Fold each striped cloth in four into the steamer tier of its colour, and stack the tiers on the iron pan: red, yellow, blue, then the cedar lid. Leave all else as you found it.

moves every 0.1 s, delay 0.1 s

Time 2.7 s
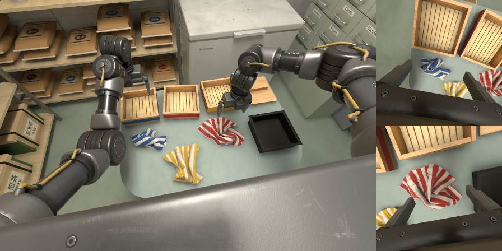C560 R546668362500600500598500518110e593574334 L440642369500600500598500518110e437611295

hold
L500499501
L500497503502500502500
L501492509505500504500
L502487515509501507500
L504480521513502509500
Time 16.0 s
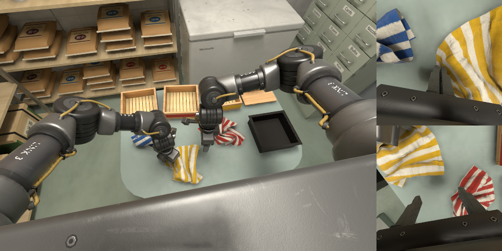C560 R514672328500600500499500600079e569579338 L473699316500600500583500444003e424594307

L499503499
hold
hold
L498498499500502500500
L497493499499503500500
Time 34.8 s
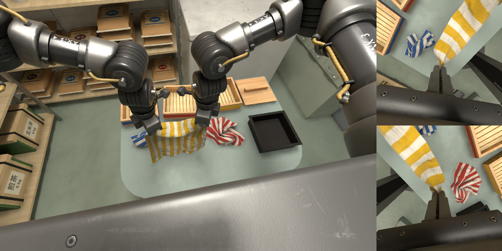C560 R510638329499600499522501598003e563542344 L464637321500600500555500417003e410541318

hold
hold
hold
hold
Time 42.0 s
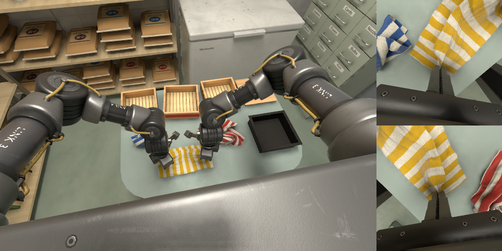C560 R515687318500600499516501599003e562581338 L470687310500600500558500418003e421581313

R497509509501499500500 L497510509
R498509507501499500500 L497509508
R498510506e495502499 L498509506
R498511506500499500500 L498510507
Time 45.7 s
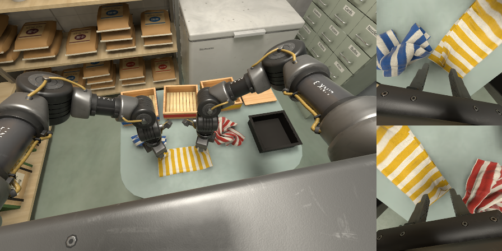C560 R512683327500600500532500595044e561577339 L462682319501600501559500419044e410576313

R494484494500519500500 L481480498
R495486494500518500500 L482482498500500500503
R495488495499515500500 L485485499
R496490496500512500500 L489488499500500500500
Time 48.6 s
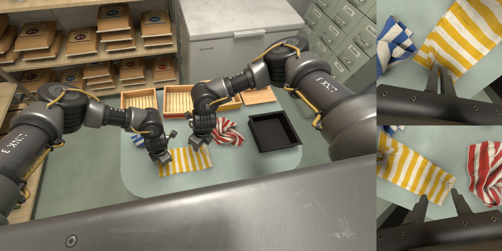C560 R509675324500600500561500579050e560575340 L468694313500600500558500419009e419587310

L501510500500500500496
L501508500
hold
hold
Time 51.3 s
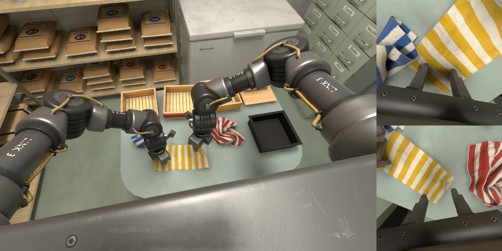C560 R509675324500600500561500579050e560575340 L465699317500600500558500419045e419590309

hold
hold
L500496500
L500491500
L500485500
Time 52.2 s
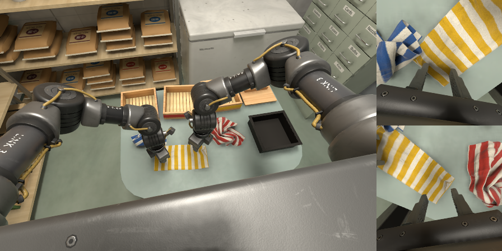C560 R509675324500600500561500579050e560575340 L465691317500600501558501418046e416584311

L493480501500500500507
L487480501e484482504
L480479501500500500504e479480503
L474478501
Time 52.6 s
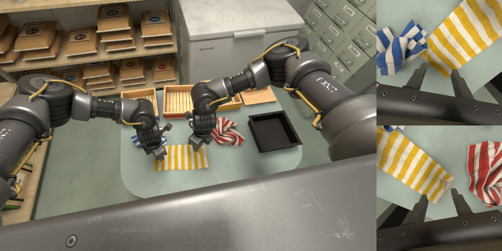C560 R509675324500600500561500579050e560575340 L461683318500600501558501419057e411578312

L470478502499500500503
L467478503
L466479503500500500504
L465479503
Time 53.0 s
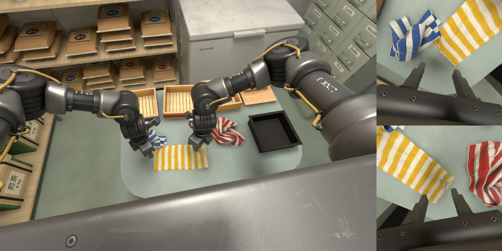C560 R509675324500600500561500579050e560575340 L449674319500600500558500419064e399571311

L465480502500500500503e468477492
L468482502e471480491
L471485502500500500503e475483491
L477488502
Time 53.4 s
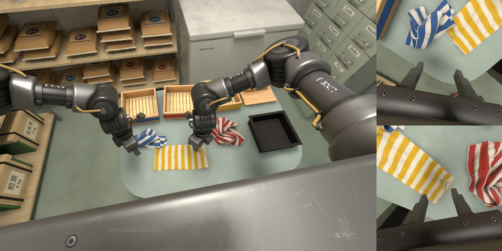C560 R509675324500600500561500579050e560576340 L437668319500600500558500418070e388564308

L482490502
L490494501
hold
hold
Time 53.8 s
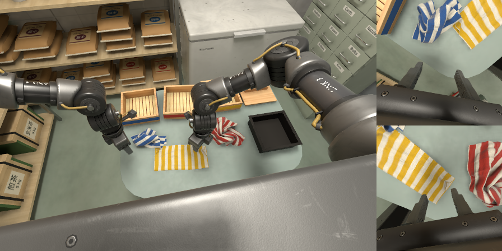C560 R509675324500600500561500579050e560575340 L432665320500600500558500418070e383561306

hold
R497502499500503500500
R493504498500507500497
R489505497500512500500
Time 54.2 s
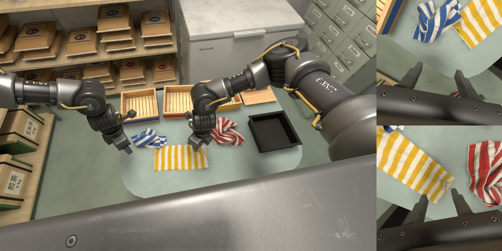C560 R508675324500600500564500577050e559576339 L432665320500600500558500419070e383561306

R487505497500514500500
R485506497500516500500
R485507497500517500500e484508496
R484508496500518500500
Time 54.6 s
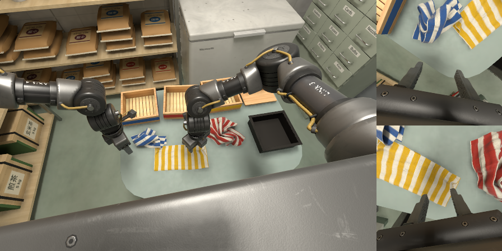C560 R503678323500600500578500563047e554580338 L432665320500600500558500419070e383561306

R484508496500519500500
R483509496500519500497
R483508497501519500500
R484509496500518500500
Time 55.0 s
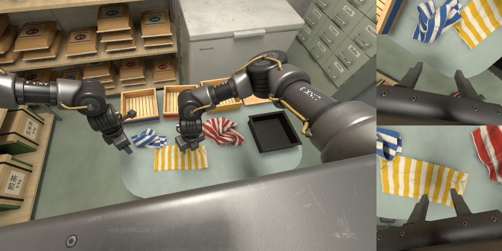C560 R497681322500600500590500544047e550583337 L432665320500600500558500419070e384561306

R485509496500517500500
R486510497500515500500
R488510498501514500500
R490510498501511500500
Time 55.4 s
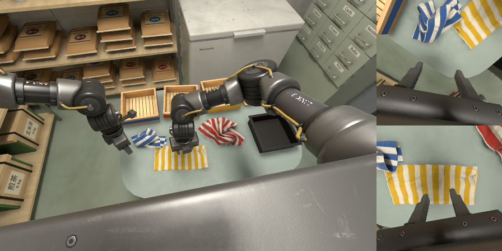C560 R491685320500600500598500522044e544589333 L432665320500600500558500419070e384561306

R493510498500509500497e497515491
R495511499500507500500
R498512499500505500500
R498514500500504500500
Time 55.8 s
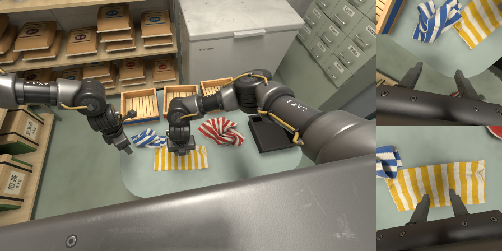C560 R489689320500600500599500511041e543594330 L432665320500600500558500419070e384561306

R498515499500503500500e499514492
R498516500500503500500e500516490
R498515499500503500500e502516490
R499512500e501513491
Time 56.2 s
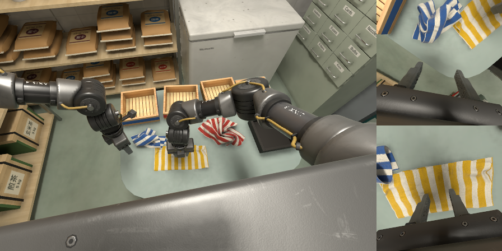C560 R488695320501600500600500507041e543599326 L432665320500600500558500419070e384561306

R499510499501502500500e502511493
Re502506496
hold
hold
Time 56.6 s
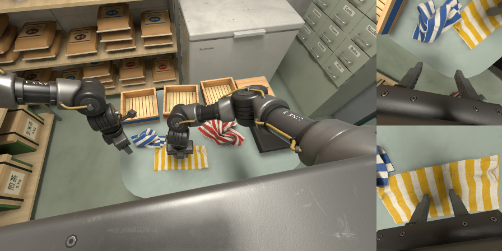C560 R488697319500600500600500505041e543602325 L432665320500600500558500419070e383561306

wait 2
R500501500
R500502500
R500503500
R500503500
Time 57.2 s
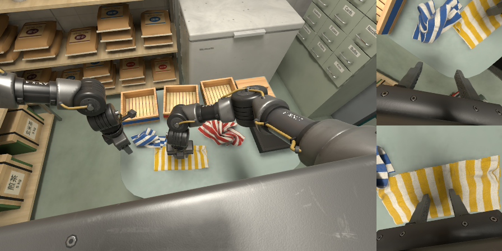C560 R488698320501600500600499505041e542602324 L432665320500600500558500419070e383561306

R500503500
R500503499
R500503500
R500503500500500500493
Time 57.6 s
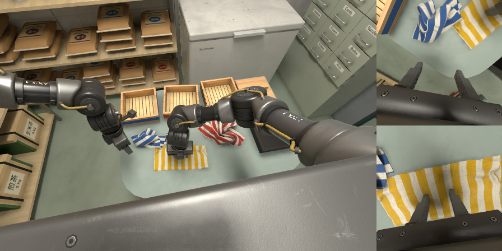C560 R488699319500600500600500505041e542602324 L432665320500600500558500419070e383561306

hold
R501503499
hold
R501502500499500500490
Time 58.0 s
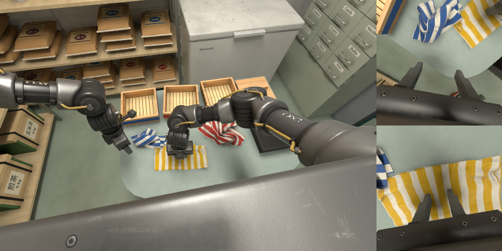C560 R488699320500600501600500505035e542602324 L432665320500600500558500419070e383561306

R501502500499500500490
R501503500500500500493
hold
hold
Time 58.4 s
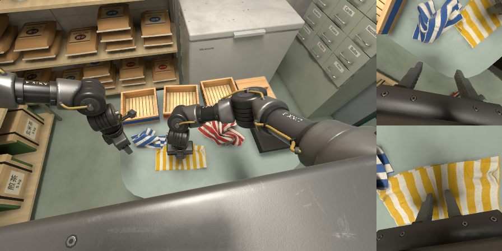C560 R488699320500600500600500505025e542602324 L432665320500600500558500419070e383561306

R501502500500500500504
R501502500500500500491
hold
R501503500500500500490
hold
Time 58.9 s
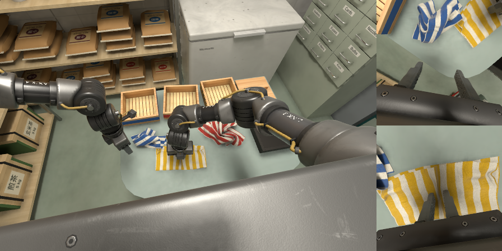C560 R488699320500600500600500506010e543602324 L432665320500600500558500419070e383561306

R501502500500500499497
hold
hold
R501503500500500500495
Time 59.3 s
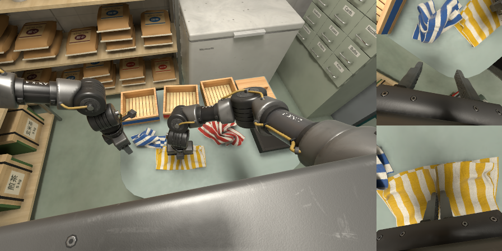C560 R488699320500600500600500506006e542602324 L432665320500600500558500419070e383561306

hold
hold
R501502500
hold
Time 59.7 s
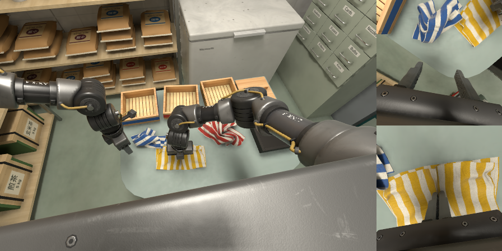C560 R488699320500600500600500506002e542602324 L432665320500600500558500419070e383561306

hold
R501503500
hold
hold
R501503500500500500510
R501502500500500500507
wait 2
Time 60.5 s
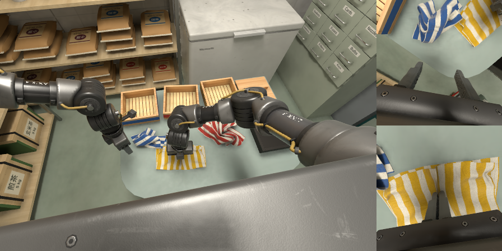C560 R488699320500600500600500506008e542602324 L432665320500600500558500419070e383561306

R501502500500500500508
hold
hold
hold
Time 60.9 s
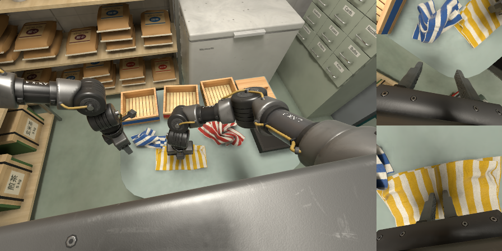C560 R488699320500600500600500506016e543602324 L432665320500600500558500419070e383561306

R501502500500500500507
hold
R501502499500500500508
hold
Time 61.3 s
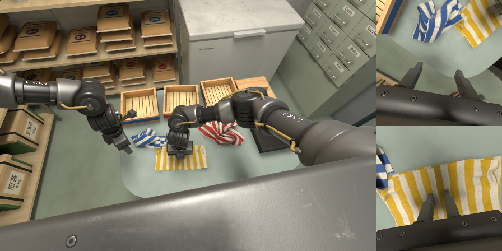C560 R488699320500600500600500506029e543603324 L432665320500600500558500419070e383561306

R501502500499500500508
hold
R501502500500500499508
hold
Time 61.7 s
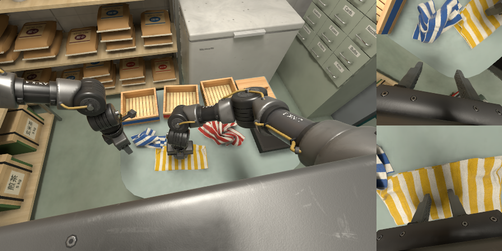C560 R488699320500600500600500506043e542602324 L432665320500600500558500419070e383561306

hold
hold
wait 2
R502497500
R502491500500501500500
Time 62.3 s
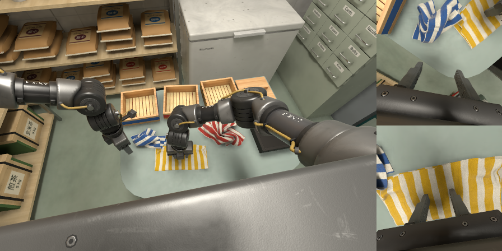C560 R488699320500600500600500506044e542602324 L432665320500600500558500419070e383561306

R502486500
R501483500
R501483500499500500500
R502484500
